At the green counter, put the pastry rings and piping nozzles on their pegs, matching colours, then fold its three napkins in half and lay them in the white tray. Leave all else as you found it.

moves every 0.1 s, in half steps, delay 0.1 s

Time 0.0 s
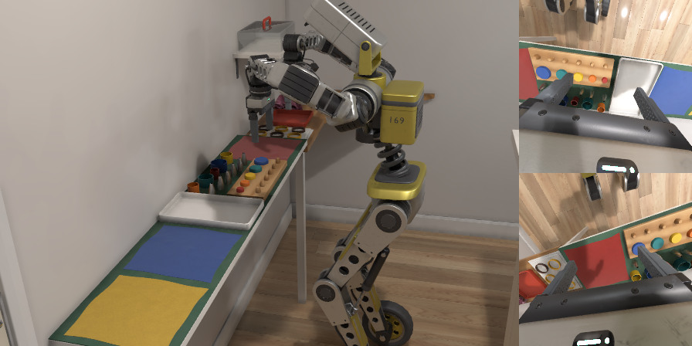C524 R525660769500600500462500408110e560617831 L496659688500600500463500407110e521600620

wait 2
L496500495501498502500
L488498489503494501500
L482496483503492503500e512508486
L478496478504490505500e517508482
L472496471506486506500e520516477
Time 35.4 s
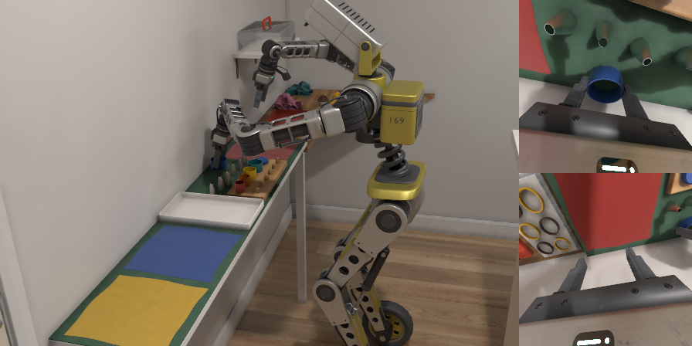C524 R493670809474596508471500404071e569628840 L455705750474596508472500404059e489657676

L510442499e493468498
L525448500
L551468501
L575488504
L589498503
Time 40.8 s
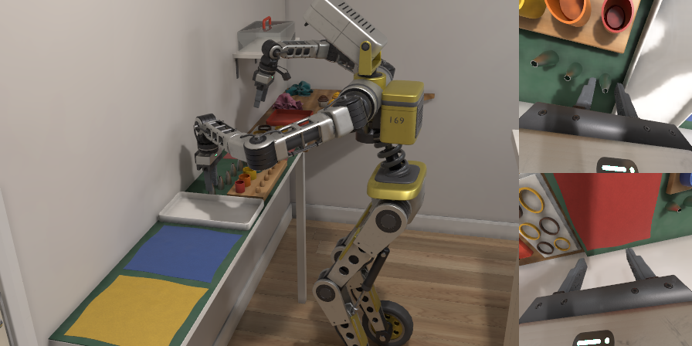C524 R493670809474596508471500404071e569628840 L453707697500600500471500404035e495653638

L500528500e499502503
L500518500
hold
L500500500
hold
L500500500500500500496
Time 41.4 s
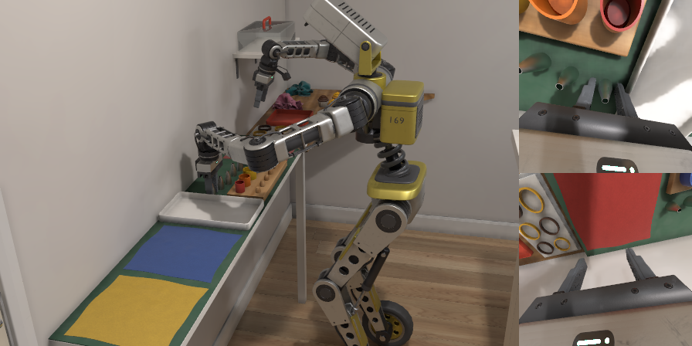C524 R493670809474596508471500404071e569628840 L453712697500600500471500404035e495654638

L500500500
L500500500500500500496
hold
L500500500500500500496
hold
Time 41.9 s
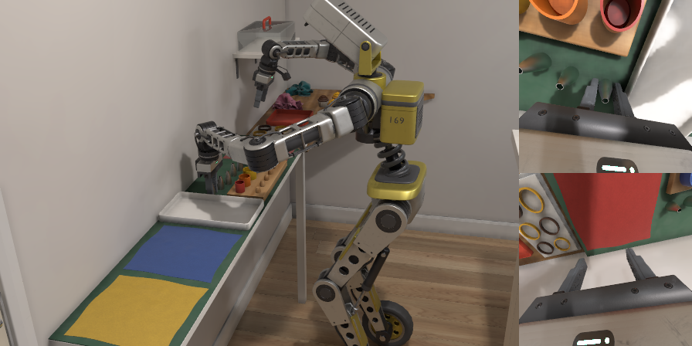C524 R493670809474596508471500404071e569628840 L453712697500600500471500404027e495654638

L500500500500500500496
hold
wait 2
L500486500
L500468500
L500452500
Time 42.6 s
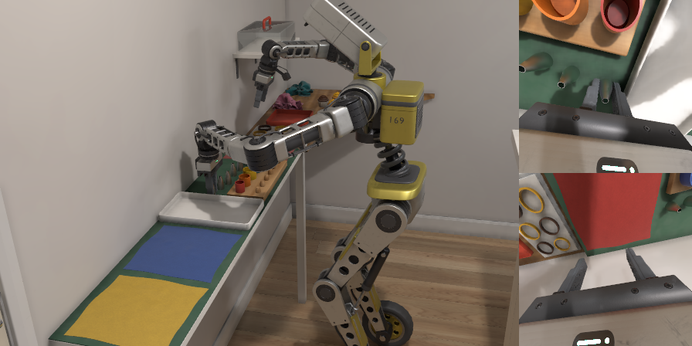C524 R493670809475596508471500404071e569628840 L453710697500600500471500404023e495654638

L500444500
L504442499
L514446498
L537462492
L561480487
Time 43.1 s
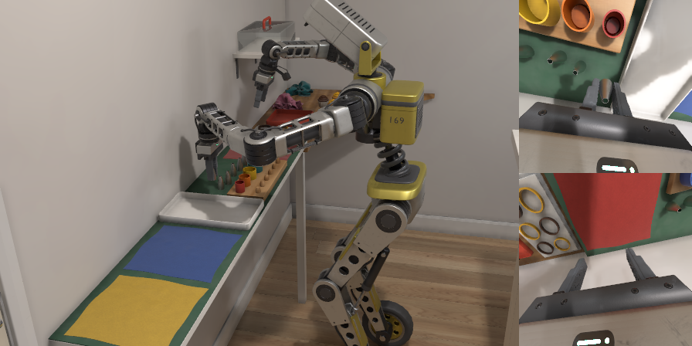C524 R493670809475596508471500404071e569628840 L455695697500600500471500404023e495649637

L581494483
L589498484
L591500484
L589502482
L581502485e527488466
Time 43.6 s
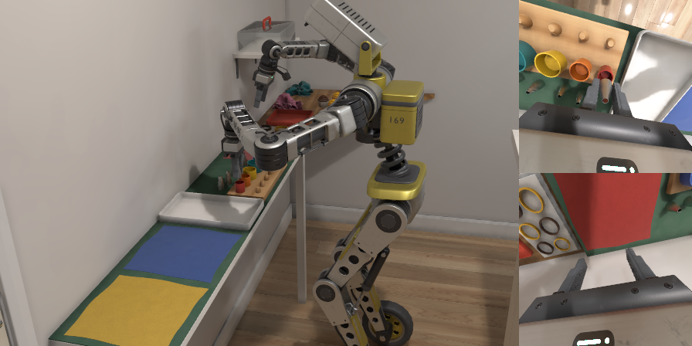C524 R493670809475596508471500404071e569628840 L477694692499600500471500404023e502648626

L567506487
L546516492
L526526496
L510530499
L504526499
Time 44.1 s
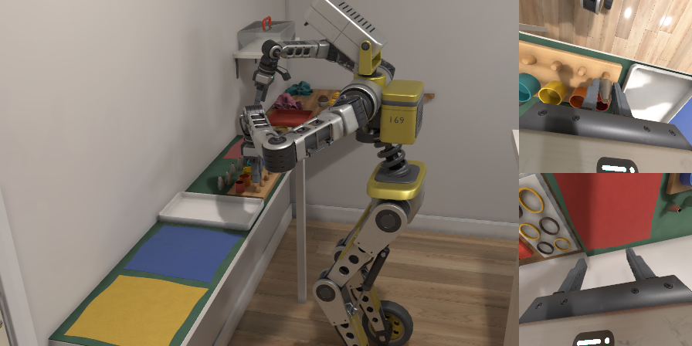C524 R493670809475596508471500404071e569628840 L491698689500600500471500404023e507647619

L500516500
hold
hold
hold
L500508500
L500514500
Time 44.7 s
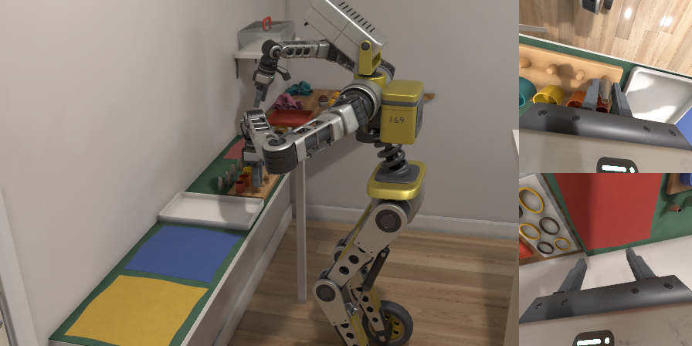C524 R493670809474596508471500404071e569628840 L491701689500600500471500404023e508648619

L500518500
L500518500
L500518500
L500516500
hold
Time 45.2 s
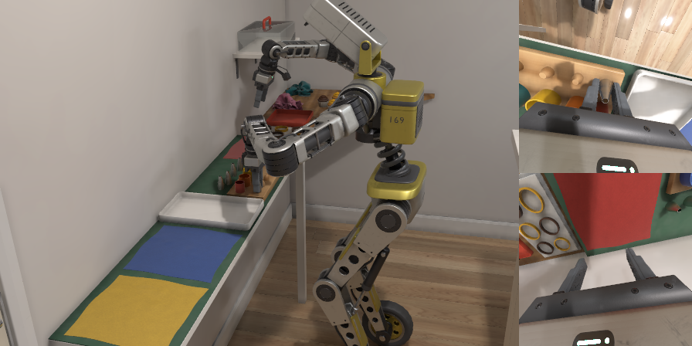C524 R493670809474596508471500404071e569628840 L491706689500600500471500404023e508650619

L500502500
hold
hold
L500502500500500500510
hold
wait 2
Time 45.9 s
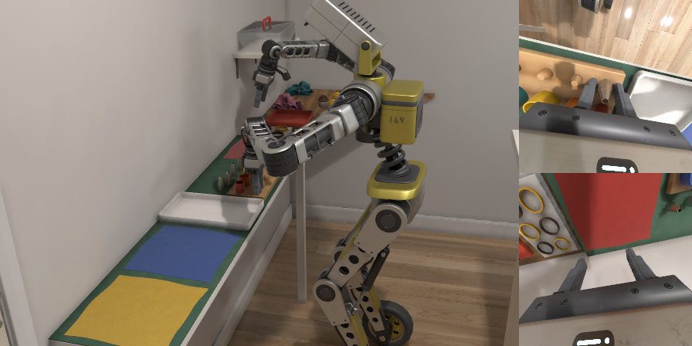C524 R493670809474596508471500404071e569628840 L491707689500600500471500404033e508650619

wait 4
L500482500
L500466500
L500452500
L496446501
L479452513
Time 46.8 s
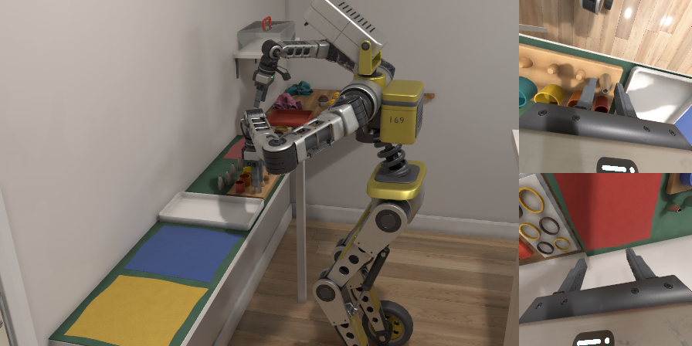C524 R493670809474596508471500404071e569628840 L491699689500600500471500404033e508648619

L458468528
L437486541
L425498549e455506563
L421506555e456504566
L419506555e460504567
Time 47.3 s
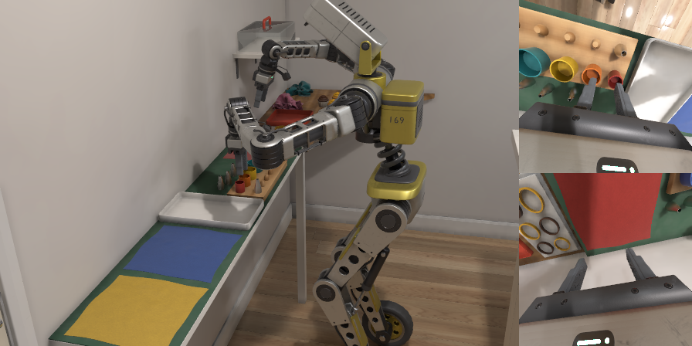C524 R493670809474596508471500404071e569628840 L476693699501600500471500404033e499648629

L425506549e467504563
L436510541e475502554
L455522529
L474534517
L487544506
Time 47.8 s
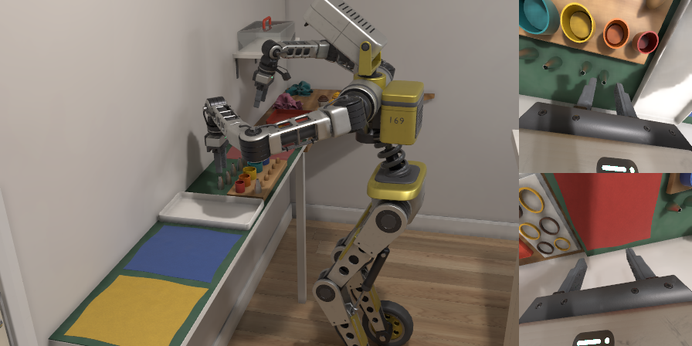C524 R493670809474596508471500404071e569628840 L461696710501600500471500404033e491649645

L496544501
L500546500
L500544500
L500540500
L500530500
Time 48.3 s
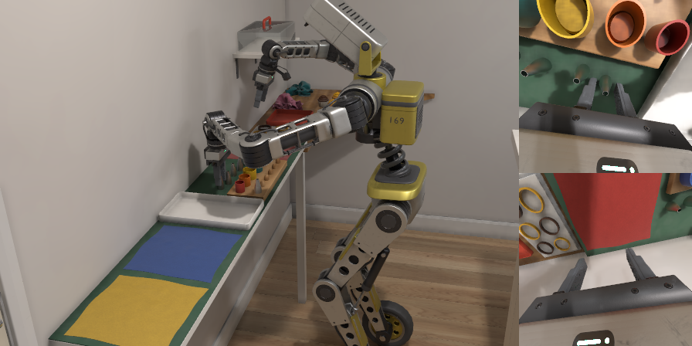C524 R493670809474596508471500404071e569628840 L459709711500600500471500404033e492654646

L500518500
hold
L500500500
hold
L500500500500500500496
hold
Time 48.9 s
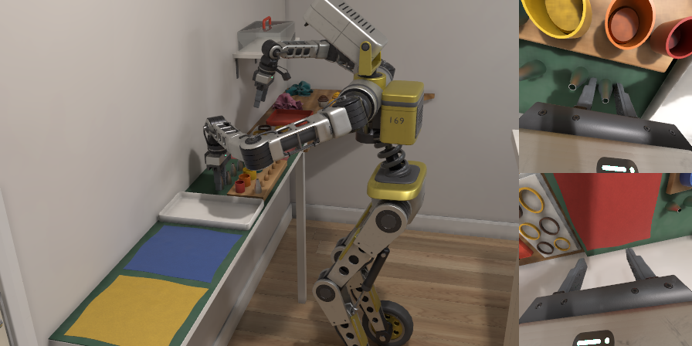C524 R493670809474596508471500404071e569628840 L459712711500600500471500404033e492656646

L500500500500500500496
L500500500500500500496
L500498500500500500496
L500500500500500500496
L500500500
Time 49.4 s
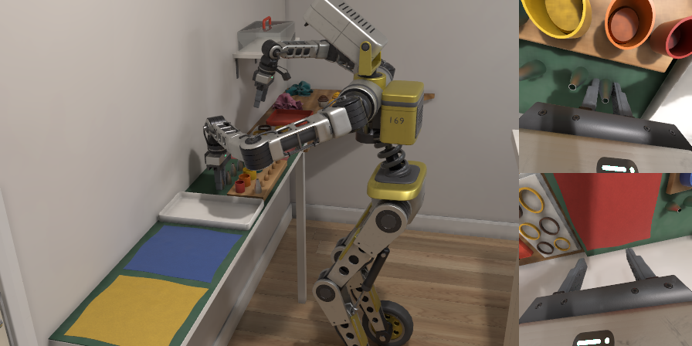C524 R493670809474596508471500404071e569628840 L459712711500600500471500404024e492656646

L500500500500500500496
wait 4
L500484500
L500468500
L500452500
L502444499
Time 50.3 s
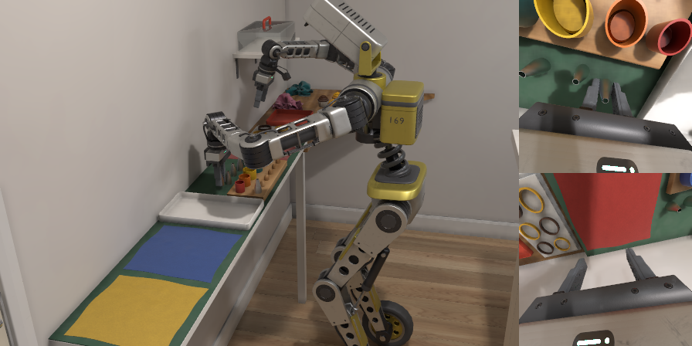C524 R493670809474596508471500404071e569628840 L459707711500600500471500404023e492655646

L506442498
L515446495
L539462490
L564482484e513486462
L583496478e518494459
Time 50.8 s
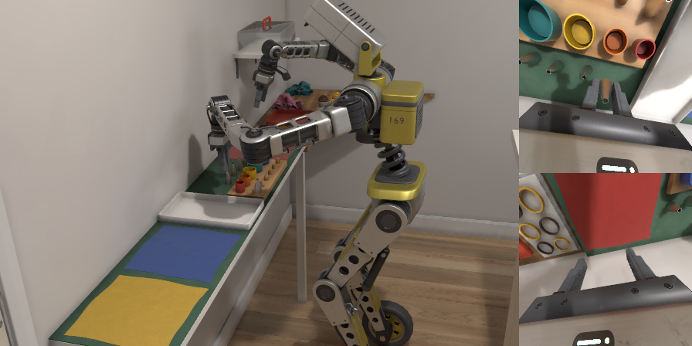C524 R493670809475596508471500404071e569628840 L465694709500600500471500404023e492650644

L589498476e521500460
L589500476
L585502477
L572506481
L556512486
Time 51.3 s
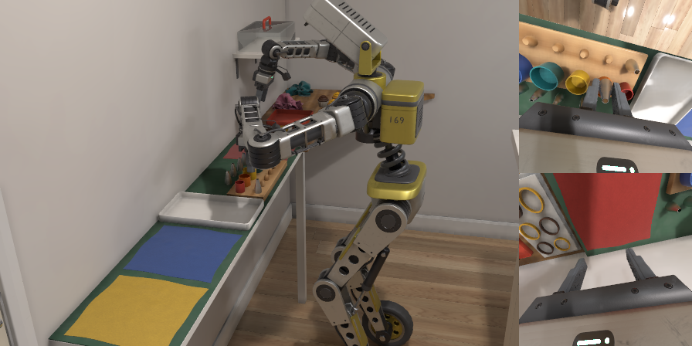C524 R493670809475596508471500404071e569628840 L488694703500600500471500404023e497649632

L533524492
L516534497
L504534499
L500528500
L500524500
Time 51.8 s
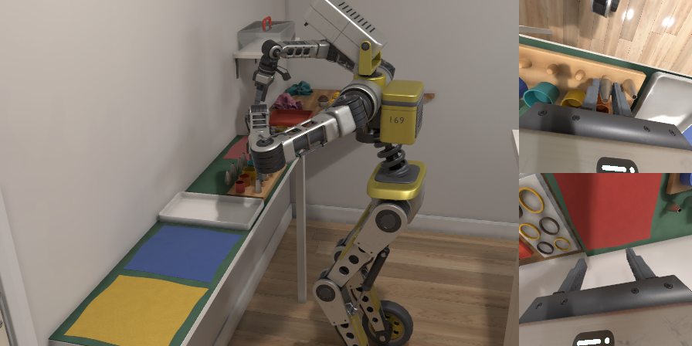C524 R493670809475596508471500404071e569628840 L495700701500600500471500404023e500652629

L500522500
L500520500
L500516500
L500510500
hold
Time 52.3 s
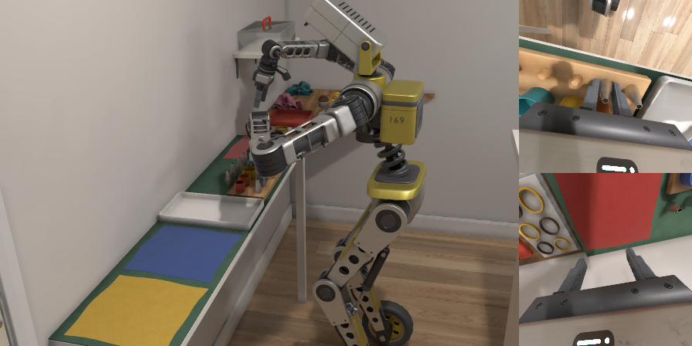C524 R493670809474596508471500404071e569628840 L495706701500600500471500404023e501654629

hold
L500500500500500500510
hold
hold
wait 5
L498486501
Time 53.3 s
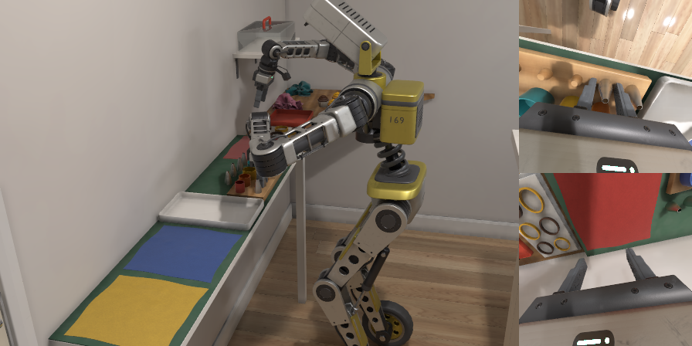C524 R493670809474596508471500404071e569628840 L495706701500600500471500404033e501654629

L498468501
L500452500
L498446501
L483452512
L464466524e478484530
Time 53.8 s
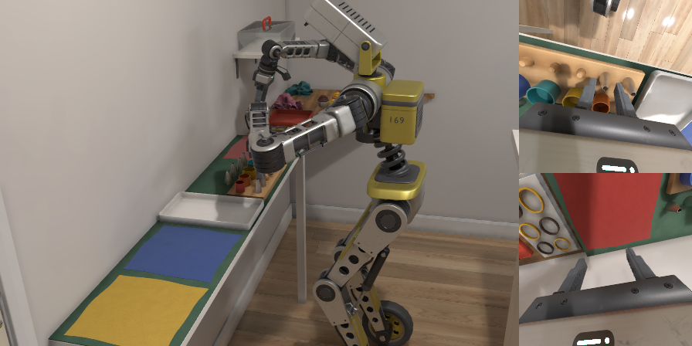C524 R493670809474596508471500404071e569628840 L494697701500600500471500404033e500651629

L443484537
L429498546
L421506550
L421508550501500502503
L430510545
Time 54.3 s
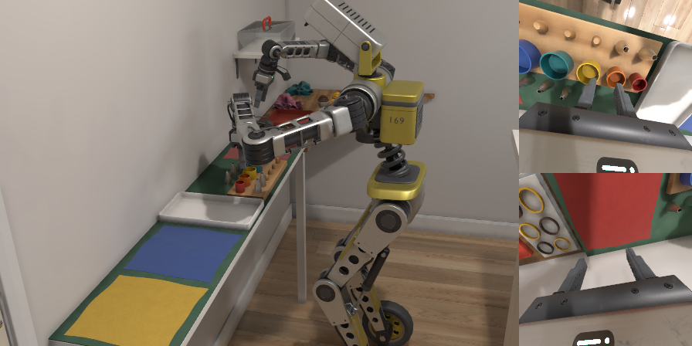C524 R493670809474596508471500404071e569628840 L481693710501600500471500404033e493650642

L441512538
L460522525
L478534515
L491542505
L498544501
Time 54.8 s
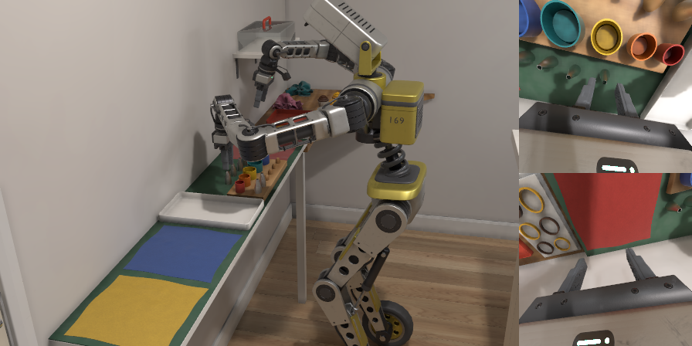C524 R493670809474596508471500404071e569628840 L465698720500600500471500404036e489652652

L500544500
L500544500e502508499
L500538500e502506499
L499528498e503510501
L502516499
